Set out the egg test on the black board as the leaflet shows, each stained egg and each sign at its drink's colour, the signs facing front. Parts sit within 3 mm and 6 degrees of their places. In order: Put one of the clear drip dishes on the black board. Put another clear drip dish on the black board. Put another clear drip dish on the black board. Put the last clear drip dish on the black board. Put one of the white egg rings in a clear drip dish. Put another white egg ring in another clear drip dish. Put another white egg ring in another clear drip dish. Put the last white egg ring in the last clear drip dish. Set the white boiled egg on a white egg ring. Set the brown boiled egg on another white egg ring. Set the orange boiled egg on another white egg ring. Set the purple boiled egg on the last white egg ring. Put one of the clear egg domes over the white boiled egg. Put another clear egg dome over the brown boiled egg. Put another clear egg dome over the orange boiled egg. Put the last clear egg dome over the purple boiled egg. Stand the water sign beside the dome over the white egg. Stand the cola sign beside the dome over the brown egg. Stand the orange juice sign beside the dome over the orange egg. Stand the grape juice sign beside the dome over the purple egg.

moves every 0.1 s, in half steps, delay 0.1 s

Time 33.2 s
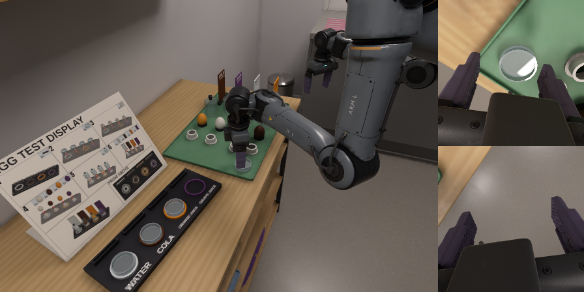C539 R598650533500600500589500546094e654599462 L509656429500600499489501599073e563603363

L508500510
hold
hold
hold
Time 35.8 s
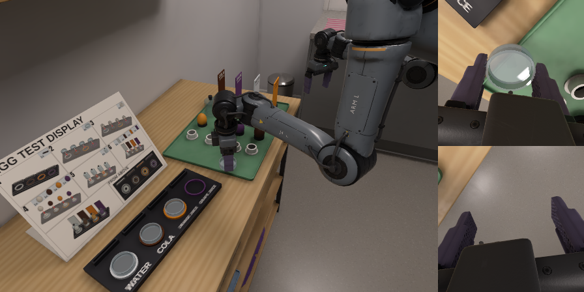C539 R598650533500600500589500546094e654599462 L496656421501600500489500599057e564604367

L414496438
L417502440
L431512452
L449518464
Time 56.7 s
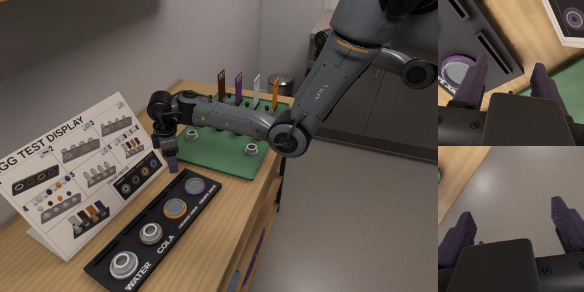C539 R598650533500600500589500546094e654599462 L454653418500600499473501596054e537600389

L514504605
L517504605
L516504606
L514504605
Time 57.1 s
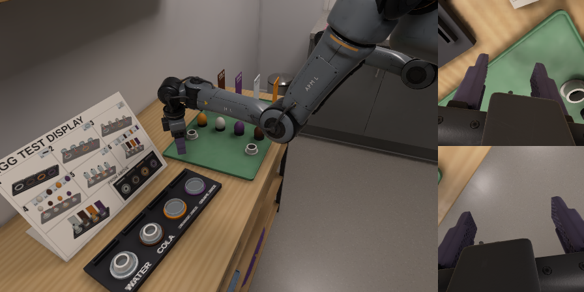C539 R598650533500600500589500546094e654599462 L458654444500600499473501596054e534598399

L514502603
L514502595
L512504583
L509502566
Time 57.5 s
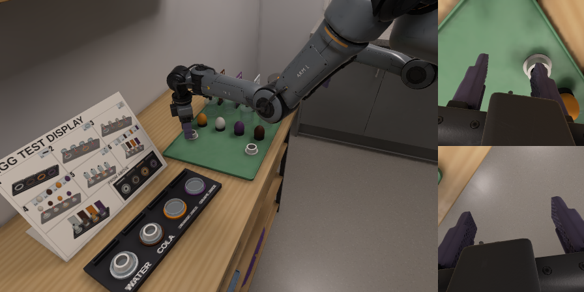C539 R598650533500600500589500546094e654599462 L461655467500600499473501596054e531591413

L505500544
L502500526
L502502511
hold
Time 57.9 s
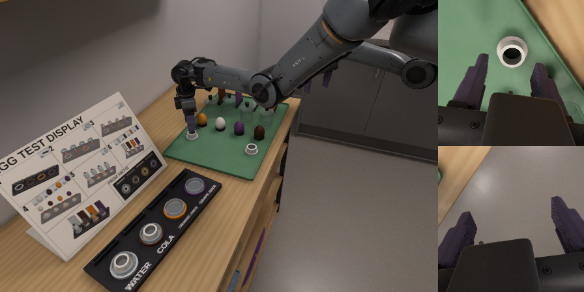C539 R598650533500600500589500546094e654599462 L463655478500600499473500596054e530586421

hold
hold
L500510500500498500500
L500524500
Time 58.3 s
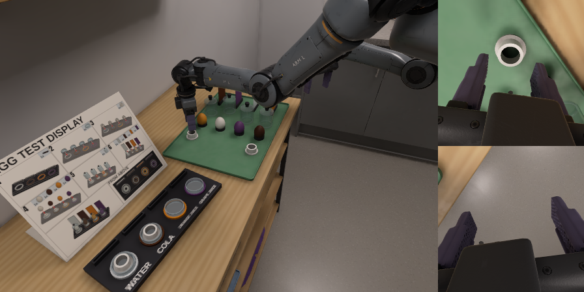C539 R598650533500600500589500546094e654599462 L463655478500600500472500596054e530586421

L500534500
L500538500
L500530500
L501518498500500500477
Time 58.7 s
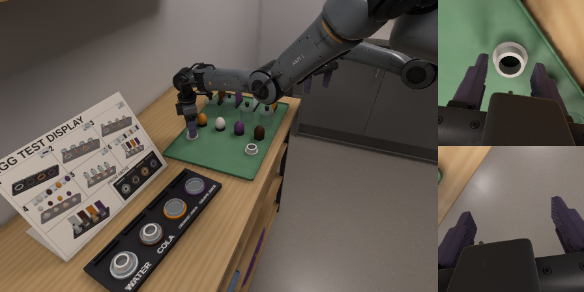C539 R598650533500600500589500546094e654599462 L463663478500600499472501596054e529585423

L500510500
hold
hold
hold
hold
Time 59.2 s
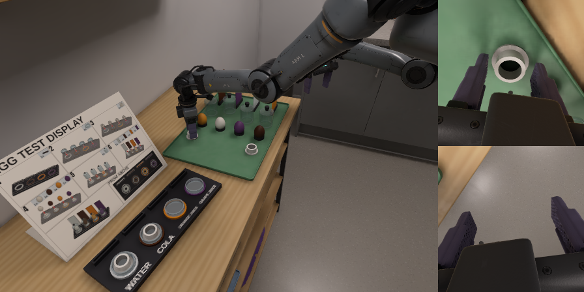C539 R598650533500600500589500546094e654599462 L463665478500600500472500596054e529584424

hold
hold
hold
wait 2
L498488499
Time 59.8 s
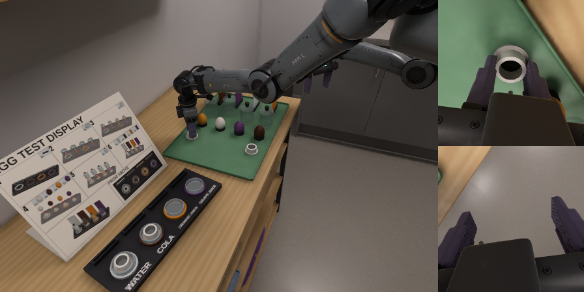C539 R598650533500600500589500546094e654599462 L463665478500600500472500596036e529584424

L499476494
L499466476
L499460451
L499462422
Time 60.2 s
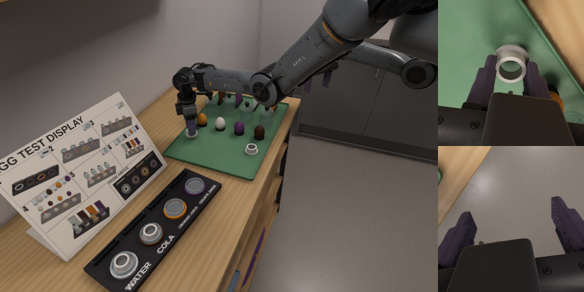C539 R598650533500600500589500546094e654599462 L463661477500600500472500596036e530587421

L498470402
L496478394
L497482392
L497486392
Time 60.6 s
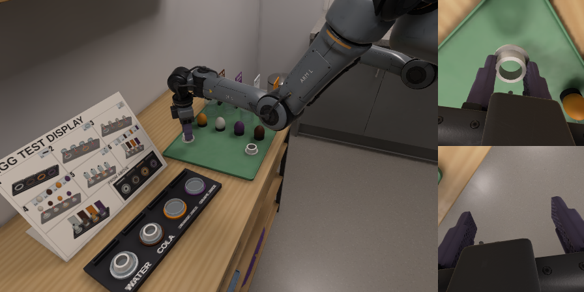C539 R598650533500600500589500546094e654599462 L462653456500600500472500596036e534596405

L496488390
L495490391
L495492391
L497492392
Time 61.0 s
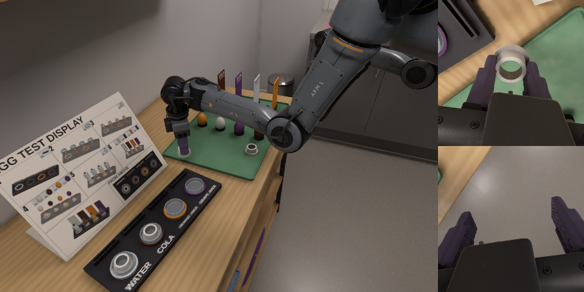C539 R598650533500600500589500546094e654599462 L461650432500600500472500596036e538601390

L497494392500500500500
L496496394
L496498394
L496504394
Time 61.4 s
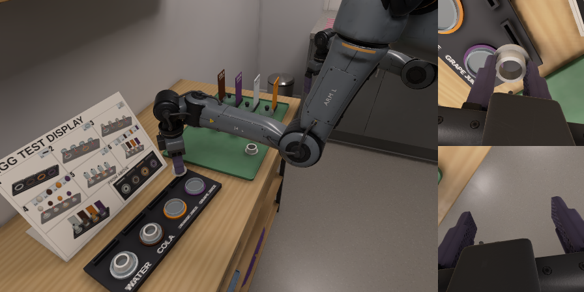C539 R598650533500600500589500546094e654599462 L460648408500600500472499596036e544603381

L497510400
L498520420
L497526443
L498526470
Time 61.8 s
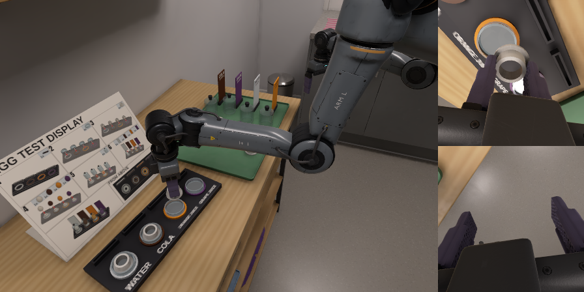C539 R598650533500600500589500546094e654599462 L459650389500600500472500596036e547604377

L499522490
L499512497
L500504500
hold
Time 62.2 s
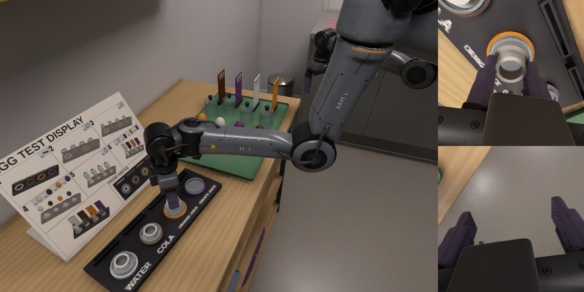C539 R598650533500600500589500546094e654599462 L459655383500600500472500596036e548604378

hold
hold
L500504500
L500510500
L502516501
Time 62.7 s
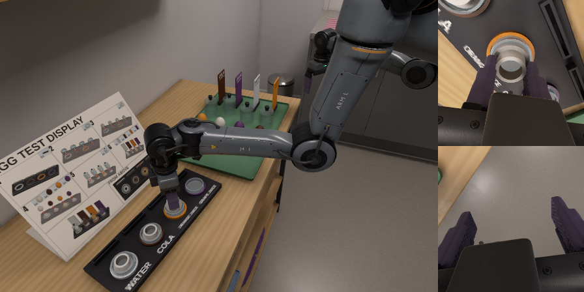C539 R598650533500600500589500546094e654599462 L459656383500600500472500596036e548604378

L500520500
L500518500
L500512500500500500512
L500506500
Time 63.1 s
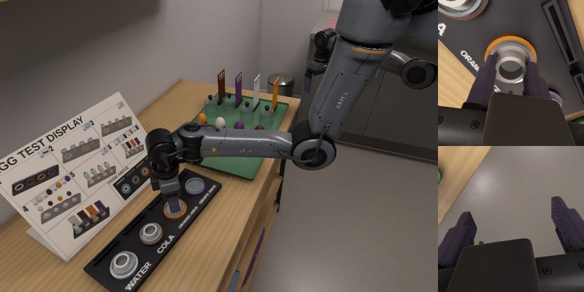C539 R598650533500600500589500546094e654599462 L459660383500600500472500596036e548604380

hold
L500502500
hold
hold
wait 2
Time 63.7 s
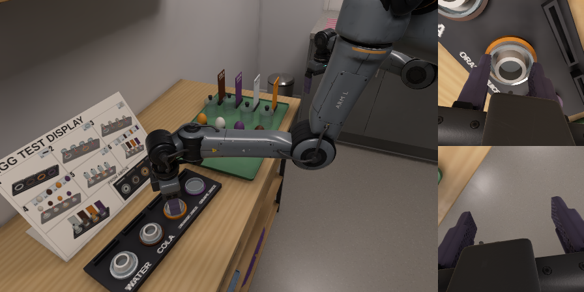C539 R598650533500600500589500546094e654599462 L459660383500600500472500596048e548604380

L500488500
L502476501500500500506
L509470511
L521468526
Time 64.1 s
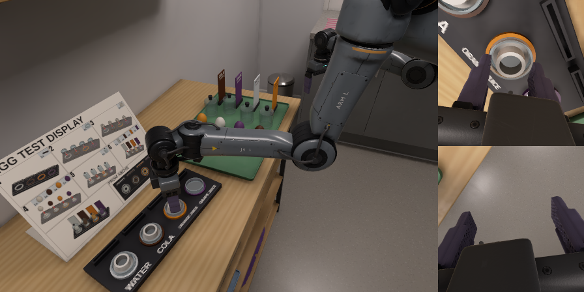C539 R598650533500600500589500546094e654599462 L460657383500600500472500596048e548604379

L541476547500502500500
L558486565500506500500
L568494574501508498500
L569498577501510498500
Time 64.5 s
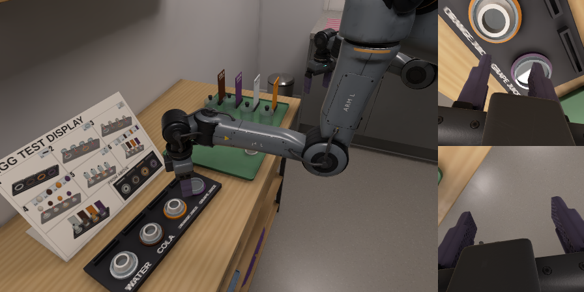C539 R598650533500600500589500546094e654599462 L468652393499600500474500597048e555605375

L568500579500510500500
L570502580500510500500
L571504581501512498500
L570506580501512498500
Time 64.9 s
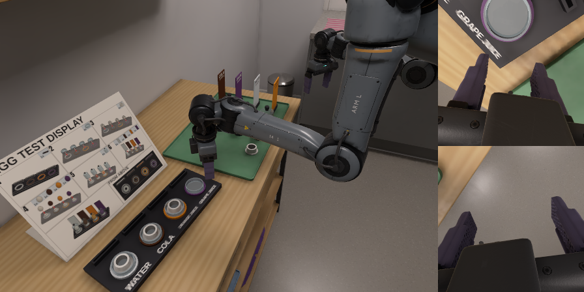C539 R598650533500600500589500546094e654599462 L485652412500600499482500598054e563605371

L568506579500512500500
L568504579502512501500
L568506579501512498500
L570506580501510498500
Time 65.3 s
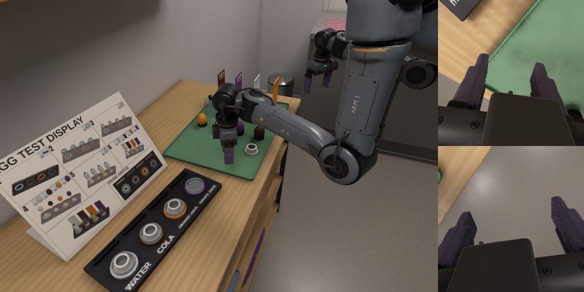C539 R598650533500600500589500546094e654599462 L499653427499600500490500600054e565605368

L566504578501508498500
L564504574501506498500
L554504563500504500500
L542504549
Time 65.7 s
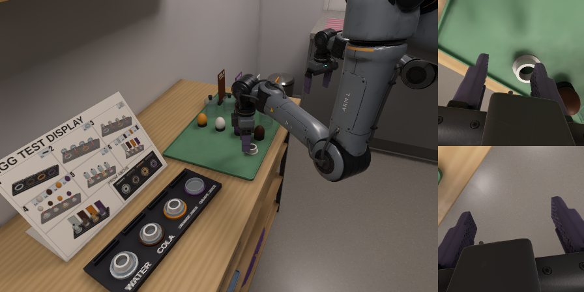C539 R598650533500600500589500546094e654599462 L516655446500600499497501600054e562605370

L528502533
L516500520
L506500509
hold
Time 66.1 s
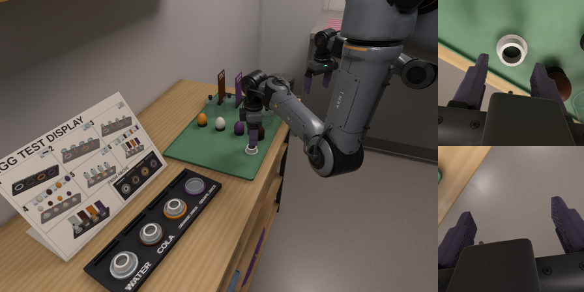C539 R598650533500600500589500546094e654599462 L521655452500600499498501600054e559605373

L502500501
hold
L500502500
L498512499
L498522499
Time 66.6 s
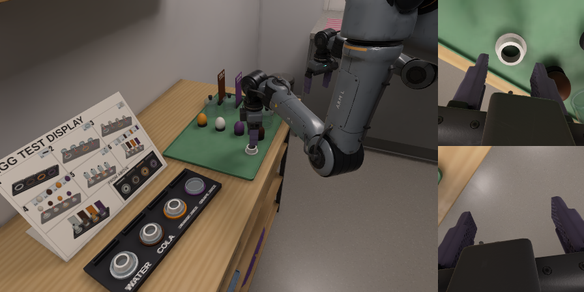C539 R598650533500600500589500546094e654599462 L521655453500600500498500600054e560605373

L498534499
L497540501
L498532499
L500518500502500501477
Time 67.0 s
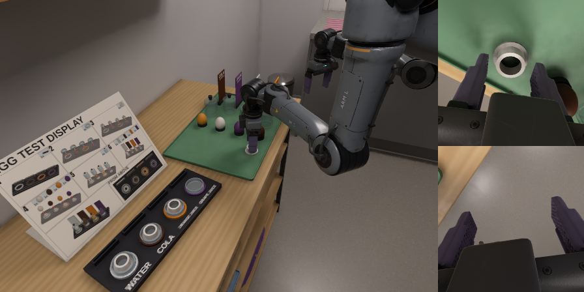C539 R598650533500600500589500546094e654599462 L521662452500600499498501600054e563605375

L500508500
L500504500
hold
hold
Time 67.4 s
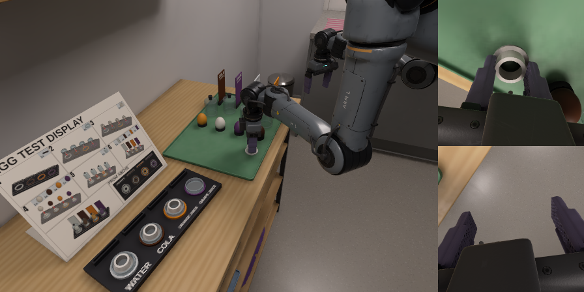C539 R598650533500600500589500546094e654599462 L521665452500600500498500600036e565605376

hold
L500490500
L498476496
L484464485
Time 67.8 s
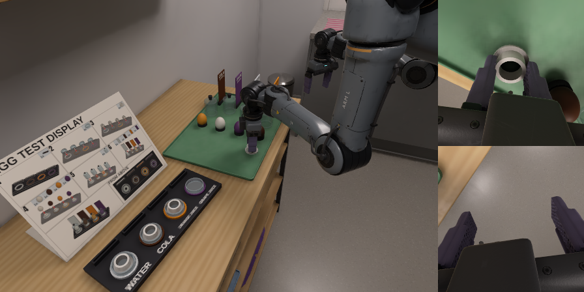C539 R598650533500600500589500546094e654599462 L521663452500600500498500600036e565605375

L468458469
L449460450
L435468435
L428478428e498498489
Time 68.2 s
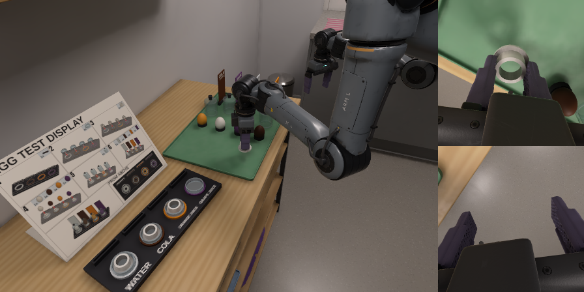C539 R598650533500600500589500546094e654599462 L514655446500600501498499600036e562605371

L428486428
L427488425
L427490425
L424492426
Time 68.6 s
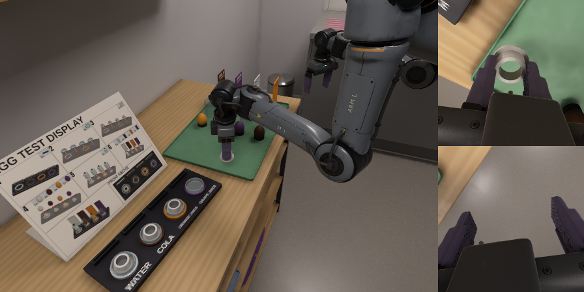C539 R598650533500600500589500546094e654599462 L496651428500600501498499600036e563605370

L426496427
L429498429
L432502433
L443510445
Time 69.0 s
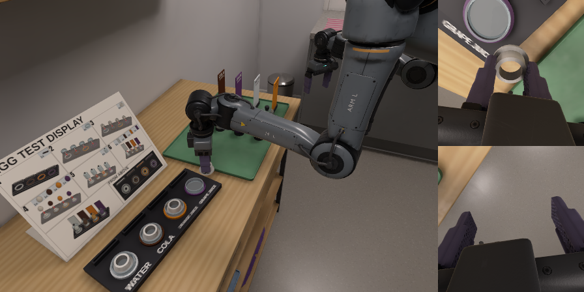C539 R598650533500600500589500546094e654599462 L480650412500600501498499600036e560605374

L458518458
L478520476
L491518492
L498512499
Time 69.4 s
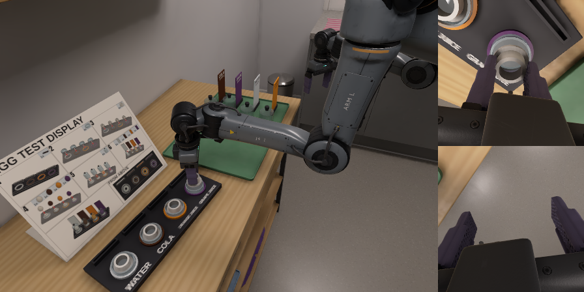C539 R598650533500600500589500546094e654599462 L472654404500600500498500600036e557605377

L500504500
hold
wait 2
L502504501
L502510501
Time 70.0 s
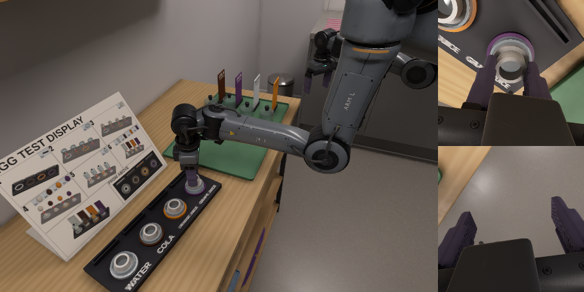C539 R598650533500600500589500546094e654599462 L472655404500600500498500600036e557605378

L502518501
L500520500
L500516500
L500512500500500500512
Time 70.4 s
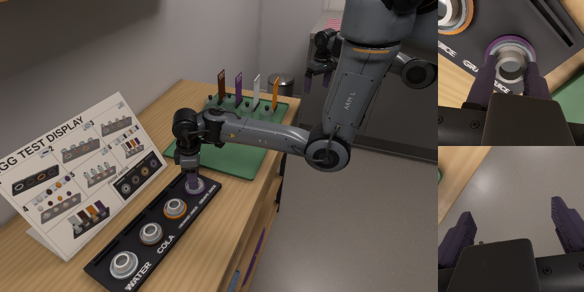C539 R598650533500600500589500546094e654599462 L472659404500600500497500600036e558605379

hold
L499502502
hold
L500500500
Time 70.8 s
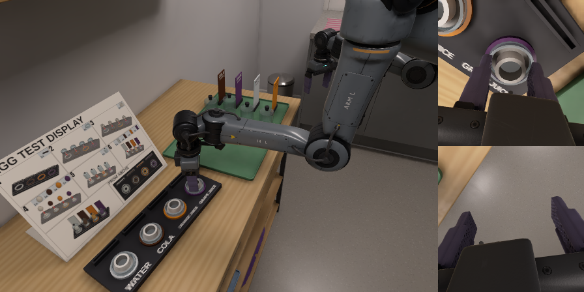C539 R598650533500600500589500546094e654599462 L472660404500600500497500600048e558605380

hold
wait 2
L500490500
L500480500
L498476499
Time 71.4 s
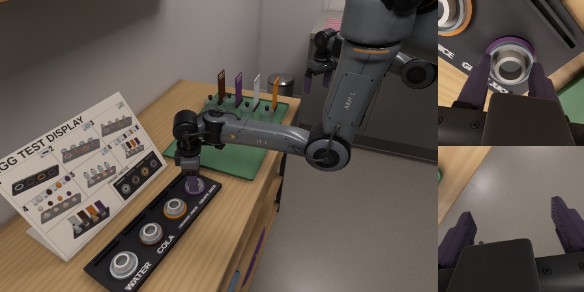C539 R598650533500600500589500546094e654599462 L472659404500600500497500600048e558605380

L500478500
L500486500
hold
hold
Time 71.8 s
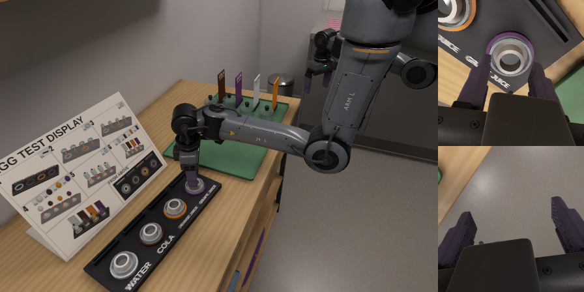C539 R598650533500600500589500546094e654599462 L472655404500600500498500600048e557605378

B501500501
B508499504
B521496510
B535494517
B546492522
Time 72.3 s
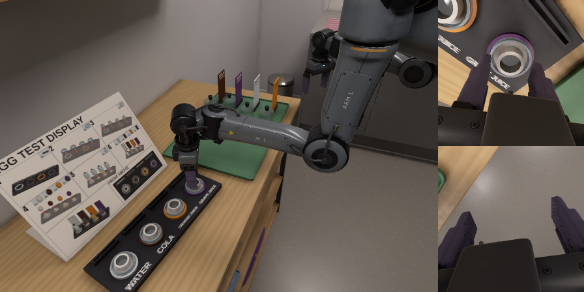C539 R595651535500600500588500547094e652599466 L471655405500600500496500600048e556605381

B554491526
B558491528
B557491527
B551491524
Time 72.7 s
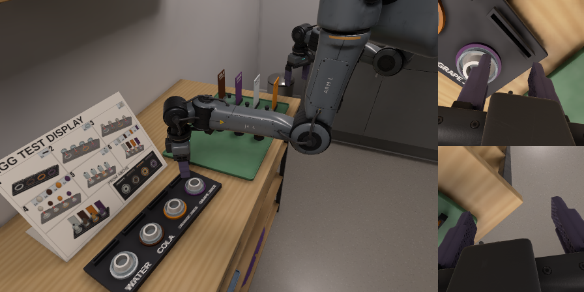C539 R577650556500600500584500554094e639599490 L464655416500600500488500599048e550605397

B542493520
B530495515
B516497508
hold
